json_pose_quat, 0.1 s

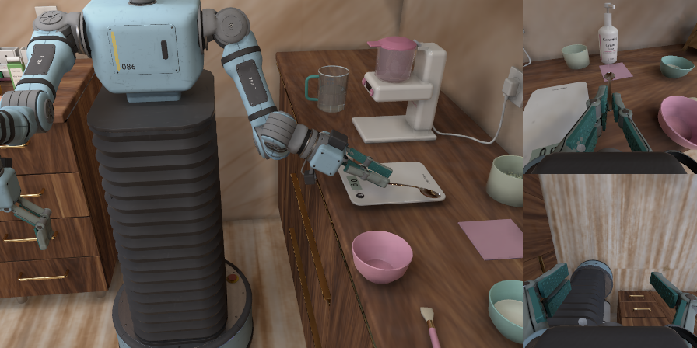R 553 -212 83, 0 0 -100, 0 -100 0, 120. L 444 497 111, 24 88 -40, 96 -26 0, 8. Camera 1243 185 640, -84 7 -53, 9 100 -1
{"right": {"position": [0.553, -0.212, 0.083], "rotation": [0.000, -1.000, 0.000, 0.001], "gripper": 0.120}, "left": {"position": [0.444, 0.497, 0.111], "rotation": [0.334, -0.666, -0.507, -0.434], "gripper": 0.008}}

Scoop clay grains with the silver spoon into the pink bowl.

{"right": {"position": [0.552, -0.212, 0.083], "rotation": [0.000, -1.000, 0.000, 0.000]}, "left": {"position": [0.421, 0.551, 0.134], "rotation": [0.312, -0.685, -0.521, -0.403], "gripper": 0.000}}
